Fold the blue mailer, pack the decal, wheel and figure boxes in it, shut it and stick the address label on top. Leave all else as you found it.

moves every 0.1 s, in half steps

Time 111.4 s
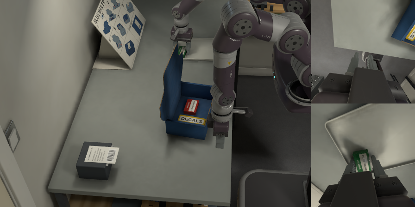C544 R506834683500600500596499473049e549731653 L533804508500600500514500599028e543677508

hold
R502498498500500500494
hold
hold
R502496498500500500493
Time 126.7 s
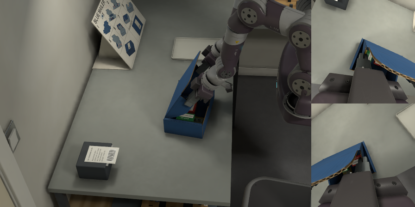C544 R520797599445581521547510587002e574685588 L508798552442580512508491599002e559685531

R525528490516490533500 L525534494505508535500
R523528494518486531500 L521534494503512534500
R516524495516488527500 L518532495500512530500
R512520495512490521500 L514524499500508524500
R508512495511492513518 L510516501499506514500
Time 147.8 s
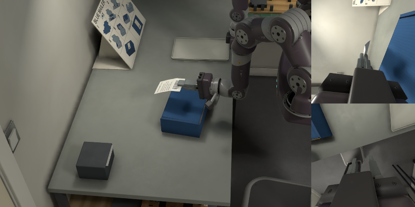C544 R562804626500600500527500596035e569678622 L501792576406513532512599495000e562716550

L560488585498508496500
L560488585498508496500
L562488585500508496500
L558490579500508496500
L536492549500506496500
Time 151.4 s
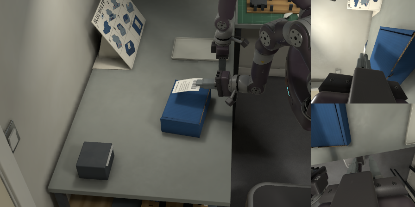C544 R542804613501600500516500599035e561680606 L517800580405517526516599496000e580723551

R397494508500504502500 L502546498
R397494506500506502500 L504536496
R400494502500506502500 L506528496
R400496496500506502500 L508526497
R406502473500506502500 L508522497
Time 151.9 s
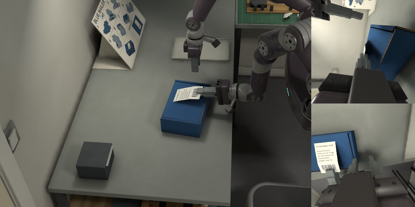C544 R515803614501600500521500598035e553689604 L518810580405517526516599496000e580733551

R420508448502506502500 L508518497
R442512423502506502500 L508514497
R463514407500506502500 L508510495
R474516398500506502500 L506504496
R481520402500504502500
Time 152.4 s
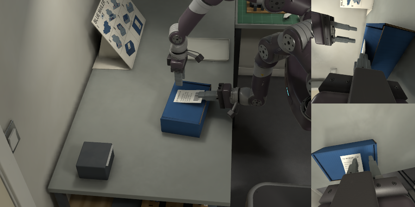C544 R500806595501600500526499597035e547698591 L520814580405517526517599496000e581736552

R491534437
R498546476
R502542496 L500500500
R504530500 L500498500500500500513
R502514498 L502494498
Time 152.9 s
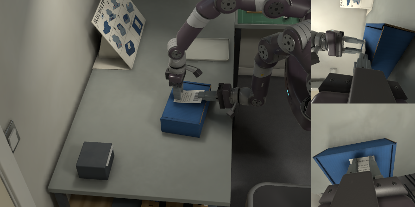C544 R498816587500600500527500596035e544706587 L519814580405517526517599496013e581736552

R504508498 L506492496
L523490492
R504504498 L535490483
R506492498 L518492447
R514480495 L488490415
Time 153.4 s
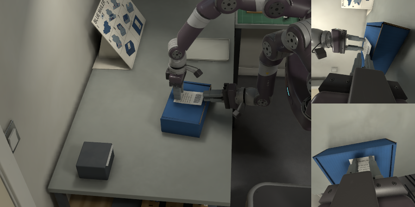C544 R499815587500600500527500596035e544706587 L524812575405517527517598495013e583733551

R535478489 L472486396
R554488482 L472482394
R545510485 L474478398500500502500
R523526494 L475474404500500502508
R506522498 L475466410
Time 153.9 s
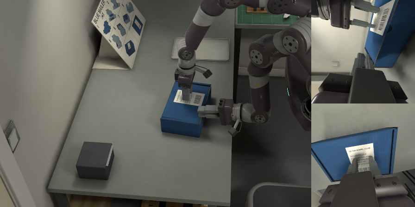C544 R507816585500600500527500596035e546701585 L517807549405518527517598495020e569728537

R502506500 L474456416500498502510
R506492498 L476452418
R514478497 L480454424
R535474491 L488470449
R555486484 L498486480500500502500
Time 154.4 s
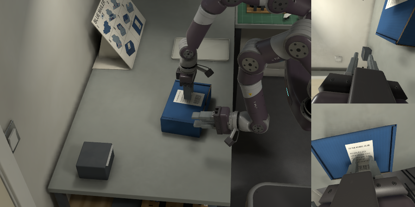C544 R510813584500600500527500596035e548697585 L511797530405518527517598496030e559718519

R545512487
R522530496 L502498502
R506526500
hold
hold
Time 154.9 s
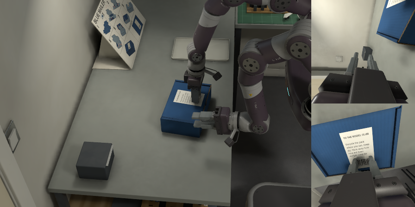C544 R516816582500600500527500596035e548698583 L512797530405517527517599496030e558718519

hold
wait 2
L500498504
hold
L500500502
hold
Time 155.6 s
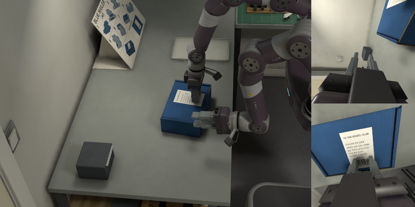C544 R516816582500600500527500596035e548698583 L511797530405517527517599496030e558719519

hold
R500482500 L500498500500500500516
R502454502500500500513 L502498500500500500533
R509428509
R524418522500500500520 L504496500500500500517
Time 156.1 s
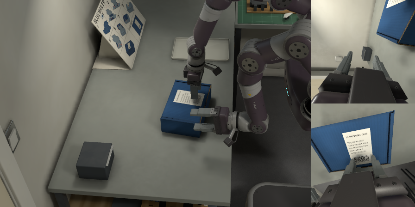C544 R516808583499600500527500596048e551690584 L511797530405517527517599496063e558719519

R543430541
R554450560500502498510 L502498500
R559466571
R561472573500500498511
R565474573
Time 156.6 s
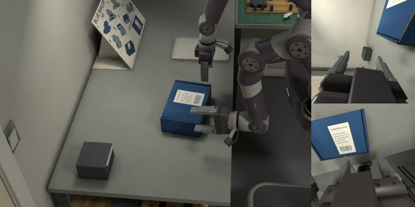C544 R529796598500600500527500596080e561677594 L511797531405517527517598496080e558718519

R561474569
R541482543
R517494515
hold
hold
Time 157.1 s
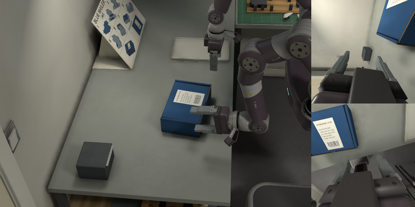C544 R538792607500600500527500596080e566672600 L511797531405517527517598496080e558718519

hold
hold
L506498498
R502498500
hold
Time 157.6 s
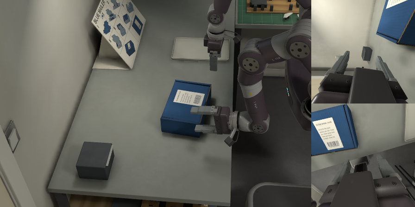C544 R538792607500600500527500596080e566672600 L512797530405517527517598496080e559718519

hold
L502498498
hold
hold
hold
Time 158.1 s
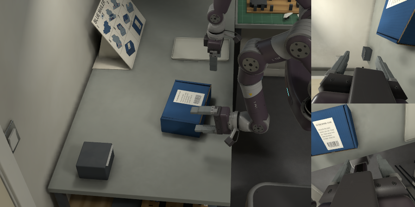C544 R537792607500600500527500596080e566672600 L512797530405517527517598496080e559718519

hold
hold
hold
hold
hold
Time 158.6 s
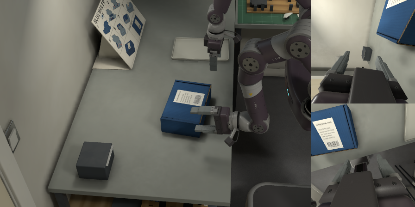C544 R537792607500600500527500596080e566672600 L512797530405517527517598496080e559718519

done
